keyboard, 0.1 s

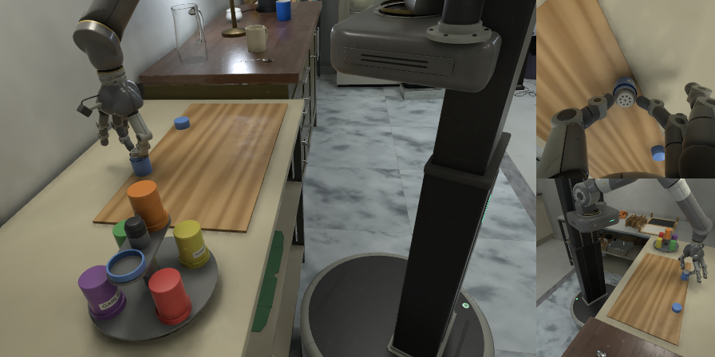R -377 446 839, 0 100 1, -76 -1 65, 37, tips 0 -31 176, 30 103 172, 0 29 178, -30 102 173. Base. Camera 533, -4 56 83, 100 8 0

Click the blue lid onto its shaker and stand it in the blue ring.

> r2 z4 thumb 0 1 0 index 0 3 -3 ring 0 3 -2
